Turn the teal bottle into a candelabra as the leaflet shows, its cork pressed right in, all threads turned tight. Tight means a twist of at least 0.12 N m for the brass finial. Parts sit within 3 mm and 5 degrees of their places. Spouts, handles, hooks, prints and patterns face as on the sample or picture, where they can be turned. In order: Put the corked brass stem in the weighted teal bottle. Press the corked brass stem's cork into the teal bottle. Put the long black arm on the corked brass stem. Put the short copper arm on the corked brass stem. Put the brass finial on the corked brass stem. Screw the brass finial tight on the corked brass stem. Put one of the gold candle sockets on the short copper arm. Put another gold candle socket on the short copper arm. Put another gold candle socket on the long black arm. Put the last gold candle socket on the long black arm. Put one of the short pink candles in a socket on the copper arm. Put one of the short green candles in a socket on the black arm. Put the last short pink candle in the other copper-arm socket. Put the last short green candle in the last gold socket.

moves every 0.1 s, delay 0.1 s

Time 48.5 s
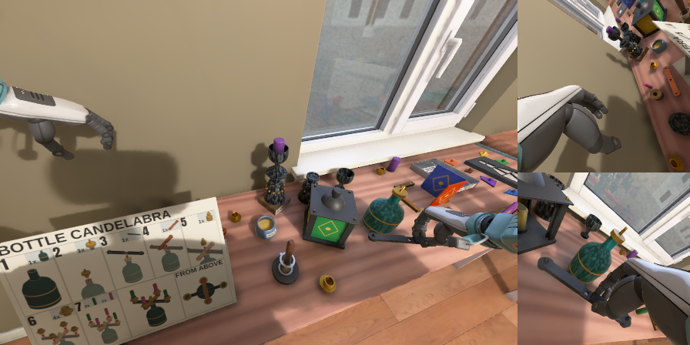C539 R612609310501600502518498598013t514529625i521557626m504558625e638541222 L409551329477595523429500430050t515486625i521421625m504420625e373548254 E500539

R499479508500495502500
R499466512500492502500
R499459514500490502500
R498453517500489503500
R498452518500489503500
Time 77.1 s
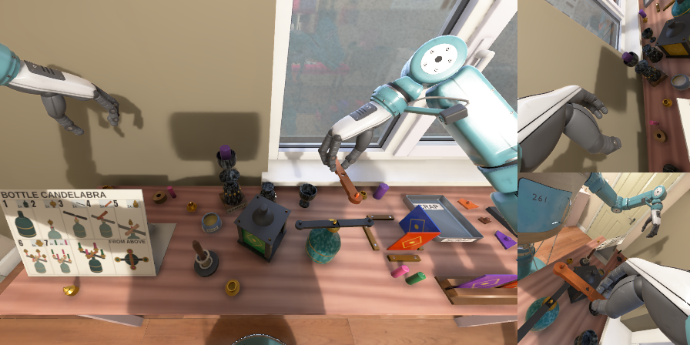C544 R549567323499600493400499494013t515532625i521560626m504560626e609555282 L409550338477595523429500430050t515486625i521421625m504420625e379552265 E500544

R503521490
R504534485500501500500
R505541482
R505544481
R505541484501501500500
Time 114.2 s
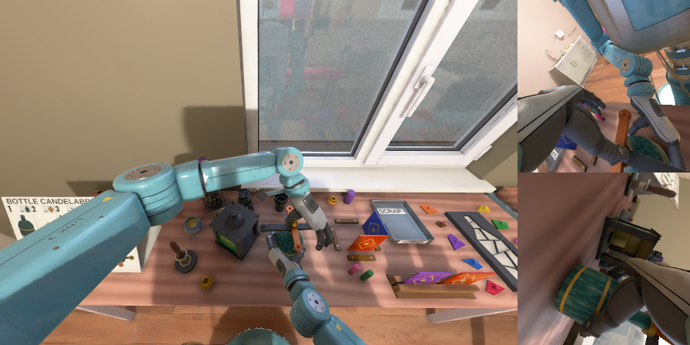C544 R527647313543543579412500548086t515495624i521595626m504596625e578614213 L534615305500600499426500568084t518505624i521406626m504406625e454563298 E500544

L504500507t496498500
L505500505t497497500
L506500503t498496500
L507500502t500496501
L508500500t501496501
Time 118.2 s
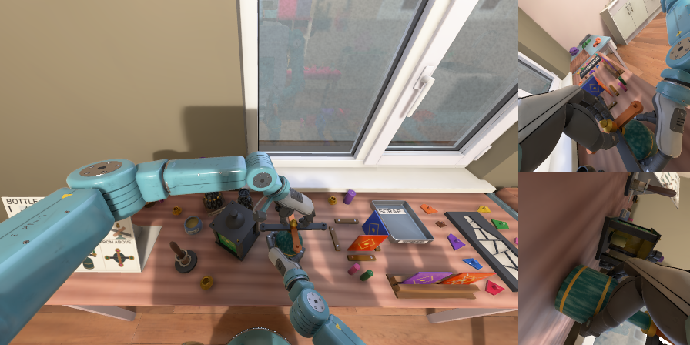C544 R527647313543544579412500548086t516495624i521596626m504596625e578614213 L529616313499600499400499491031t515477624i521431625m504430625e435563299 E500544

L501500503501447500500t500501500i500498500m500500501
L502499502501444500500i500498500
L501499501501445500500e533512496
L501499501501463500500m500499500
L500500501
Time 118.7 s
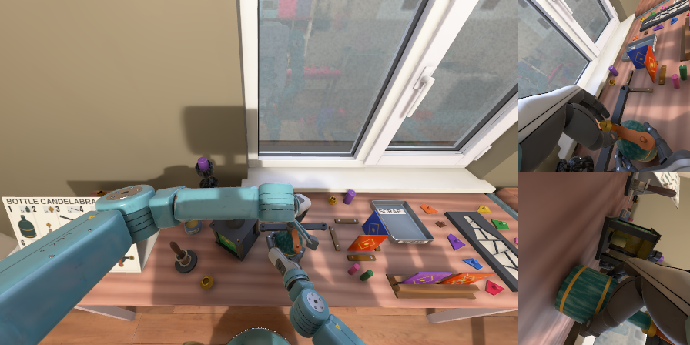C544 R527647313544544579412500548086t516495624i521596626m504596625e578614213 L529615313500600499447499415028t515475624i521431625m504431626e442574295 E500544

Rt500515502i500488501 L499501501500497501500
hold
hold
hold
L500501500500501500500t500497501i500504501m500505500
L500502500500502500500i500504501
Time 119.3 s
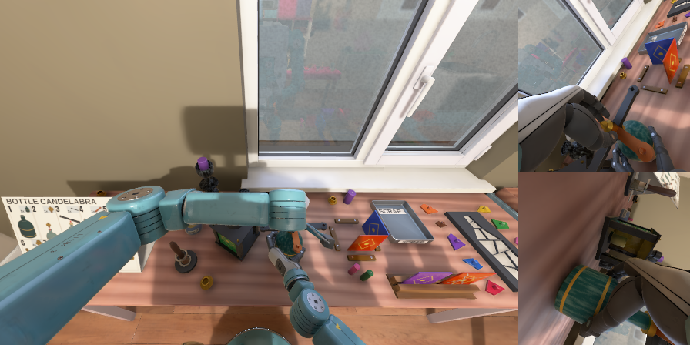C544 R527647313543543579412500548086t516495624i521596626m504596625e578614213 L529615314500600499459499409029t515475624i521431625m504431626e445574295 E500544

L500502500500503500500t500496500i500505500m500506500
L500501499500504500500i500508500m500506500
L500501500500513500500t500500499m500506500
L500501500500523500500i500507500m500506500
L499501500499532500500i500502499m500506500
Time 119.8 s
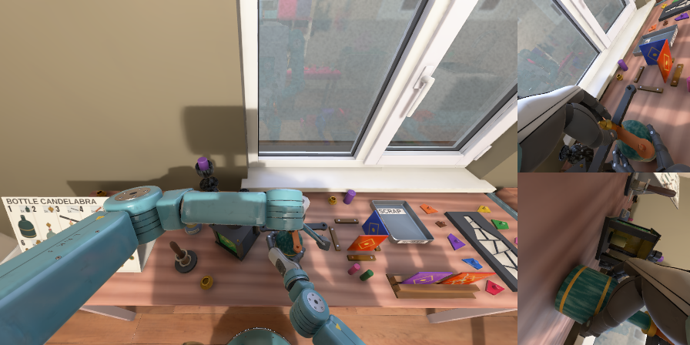C544 R527647313543543579412500548086t516495624i521595626m504596625e578614213 L529616314500600500450500413018t515472624i521439626m504439626e443574295 E500544

L499500499499539500500t499490498i500509497m500502498
L499500498499542499500t500479494i499515494m500504497e481483505
L499500498500540499500t501472491i499521492m501506496
L500499499500526499500t501475491i498521491
Lt500475491i498522491m501508497
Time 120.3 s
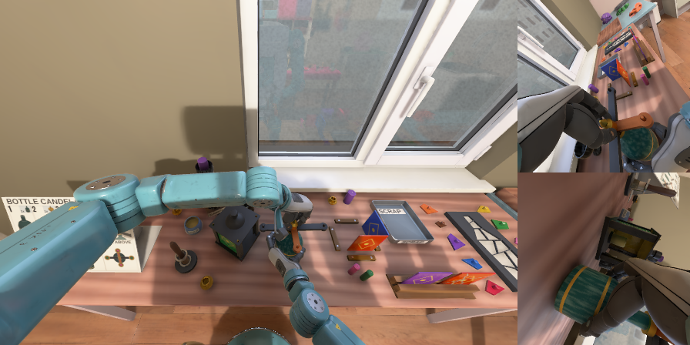C544 R527648313544543579412500548086t516494624i521595626m504596625e578614213 L529616313500600500408499462014t517470624i522439626m504442625e434568297 E500544

R500500500
hold
hold
L500500499500506500500
L500500499500513500500
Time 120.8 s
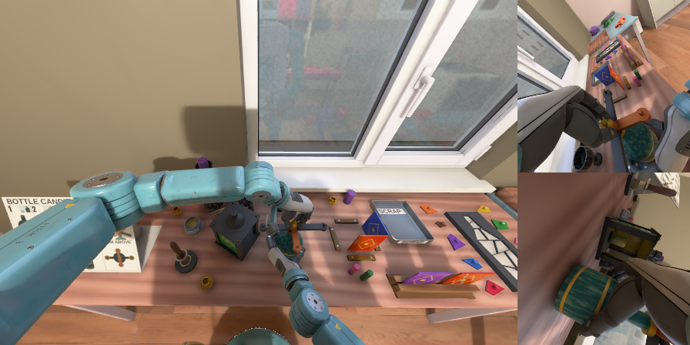C544 R527648313544543579413500549086t516494624i521595626m504595625e578614213 L529616313500600500404500471014t517470624i521440626m504442625e434567297 E500544

L500500499500519500500
L500500499500520500500
L500500499500514500500
Lt496475490m500505497
hold
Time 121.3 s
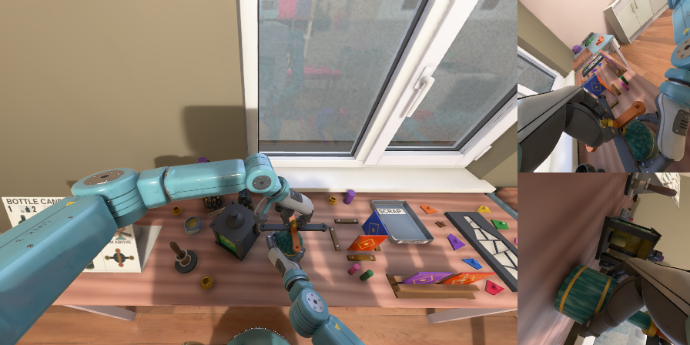C544 R527648313544543579413500549086t516494624i521595626m504595625e578614213 L529616314500600500400500497013t520470624i521439626m504444625e435566298 E500544

hold
L499500499499510500500
L499500498499518500500t494476490
L500500499500514500500
L500500499500506500500
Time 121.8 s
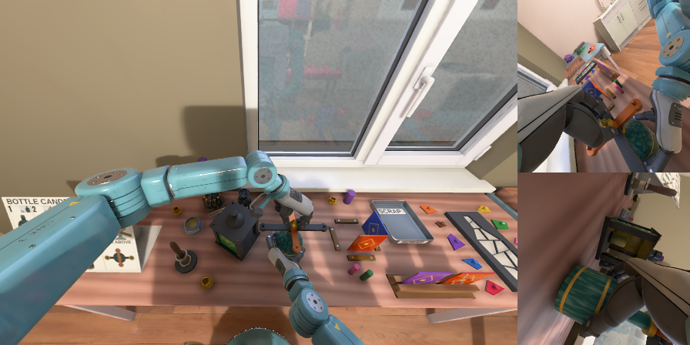C544 R527648312544544579413500549086t516494624i521595626m504595625e578614213 L529616313500600499401500511013t520469624i521439626m504443625e436566298 E500544

hold
Lt492476491i499523490
hold
Rt499508501i500495501m500497500 L499499499500497501500t495488496i501512496m501503499
R499500499t501500500i500499500m500499500 L499499499500490501500t501500500i504501500m501500500
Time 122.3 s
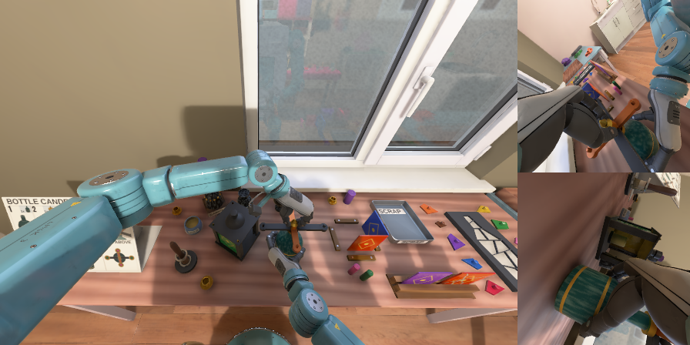C544 R527648313544543579413500549086t516494624i521595626m504595625e577614213 L529616313500600499401501513013t519470624i516439626m503443625e437566298 E500544

Rt500499500i500501500m500501500 L499498499500487500500t501501500i504499500m500499500
R499499498t500499500i500502500m500502500 L500498499500488500500t501501500i501499500m500499500
Rt500499500i500503500m500503500 L500492500500491500500t500501500i500498500m500498500e496492502
R499499499t500498500i500503500m500503500 L500482500t500502500i500498500m500498500
R497497495t500493498i500508498m500510499 L500476500t498508500i500491499m500488499
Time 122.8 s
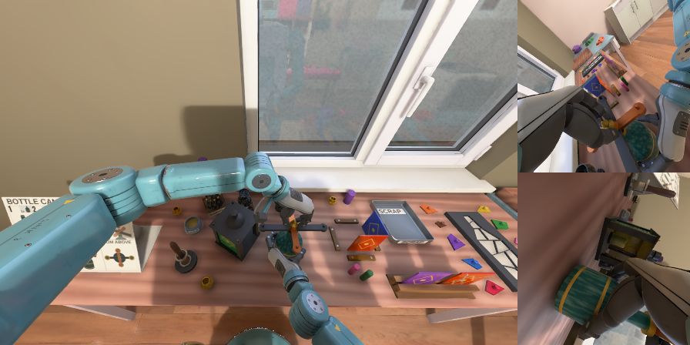C544 R527647312544543579412500548092t516492624i521599626m504598625e578614213 L529614313500600499400500495018t520472624i520436626m504441625e435565298 E500544

R494494489t500494498m500510499 L500477500t497506500i501493499m500489500
R491491483t500497499i500506498 L500483501t497503500
R488489478i500503499 Lt497500500
R487487476 Li500501500
R486486476 Li500501500
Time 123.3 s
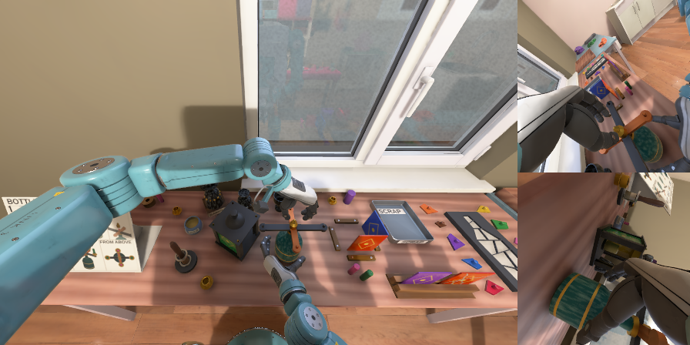C544 R523643304543544579412500548096t516486622i521607624m504608625e576614208 L529606313500600499400500494033t516477624i521429626m504430625e434560300 E500544

R489489481
R494494489
R498498496
L500500500
hold
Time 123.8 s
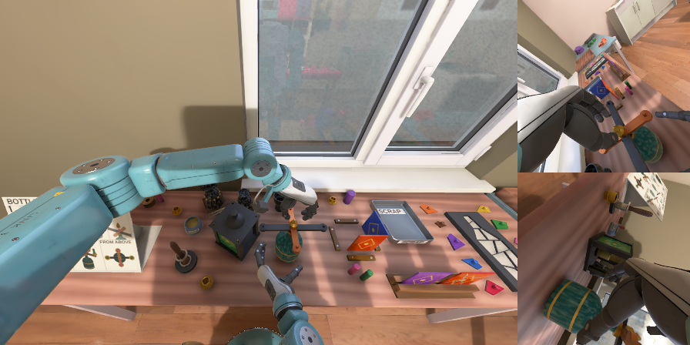C544 R519639298543543579412500548096t516486622i521607624m504608624e574612202 L529606313500600499400500495032t515477624i521430626m504430625e434560300 E500544

R500500500
hold
hold
hold
Rm500499500
Rt499501500i500499500
Ri500499501m500498501
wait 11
R503501499498497501500t500510502i500492502m500497500 L490496496501501500500t500501500i500498500m500499500
R507503499495494503500t500516502i500486502m500491500 L478492491503502500500
R511504498491491504500t500518502i500485501m500488500 L466487486504503500500
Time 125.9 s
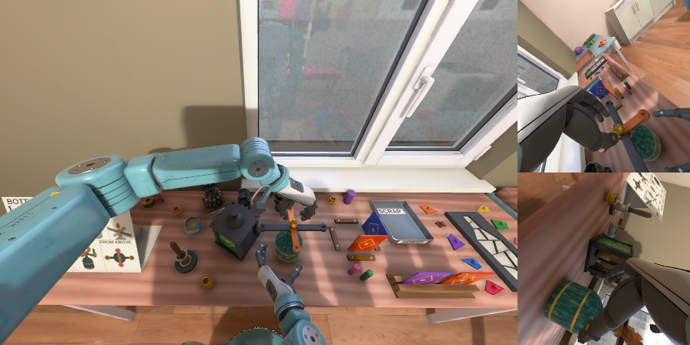C544 R520640297541545579411500546096t515491623i521602625m504605625e575612202 L526605312500600500400500495033t515477624i521429626m504429625e433559299 E500544

R512505495489489505500t500513501i500489500m500488500 L458485482504504500500
R513503493488489505500t500511500i500490500m500488500 L453486480505504500500
R514502491487489504500t500512500i500489500m500488500 L451491479505505500500e450491482
R515500490487489504500t500511500i500489500m500488500 L452502479505505500500
R517500490487489504500t500510500i500489500m500488500 L454515479505505500500
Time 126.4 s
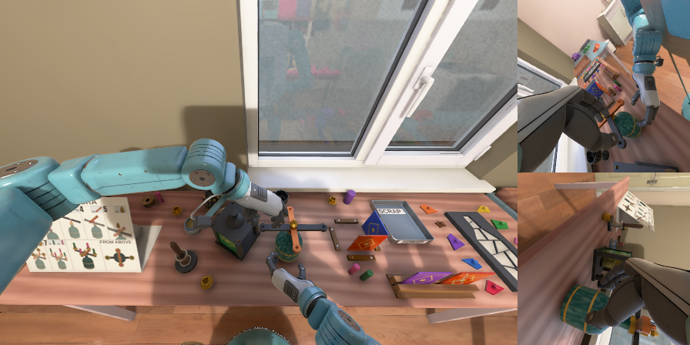C544 R526642294522564574404500528056t515513625i521582626m504586625e595608211 L503599303501600510400501503035t515478624i521428626m504429625e410556294 E500544

R520499491486489503500t500507500i500495500m500488500 L458527481505505500500
R523498492485489503500t500502500i500494500m500495500 L461535483505505500500
R527496494485490503500t500499500i500498500 L462538483505505500500
R530495496485490502500t500503499i500494499m500499499 L463538483505505500500
R533491499485490501500t500502500i500499500m500497500 L463538483505504500500
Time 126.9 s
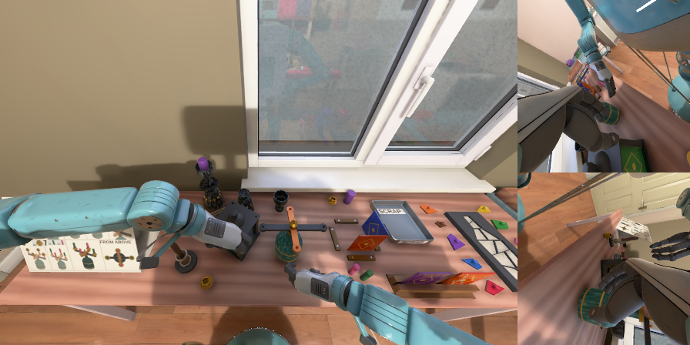C544 R537641289505581558400499509039t515519625i521573626m504575626e619592225 L482614294503598519401501512035t515478624i521428626m504429625e389561277 E500544

R537489503484491501500t500506499i500496499m500498499 L464538484505504500500
R539486507485493501500t501510498i500494499m500496499 L466536485504504500500
R539484510487494501500t500499500i500501500m500499500 L469534486504504500500
R539480512489496500500m500500501 L474536489505504499500
R540477515491499500500 L480540491505504499500
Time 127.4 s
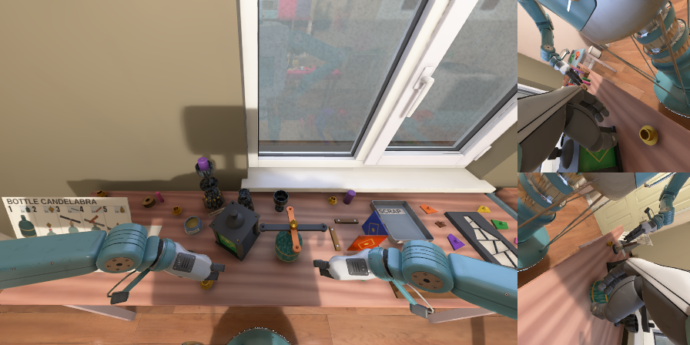C544 R556635291497593537400499495029t515526624i521568625m504571625e634565237 L465633286506596527402501519035t515478624i521428626m504429625e377562258 E500544

R539475519494503500500t500498500 L488537495504504500500
R539475523497506499500 L495528498
R538476525499507499500 L499516499
R537477526501508499500 L500507499
R536476528502509499500
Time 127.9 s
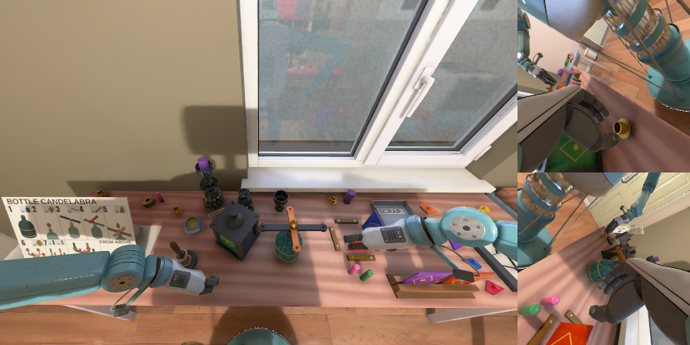C544 R577622302501595531400500502034t515522624i521571625m504572626e637550235 L461648284508595531403500523035t515478624i521428626m504429625e376566254 E500544

R535476528502509499500
R534474529502509499500
R532474530502508500500
R530475530501506500500
R528478528500504500500
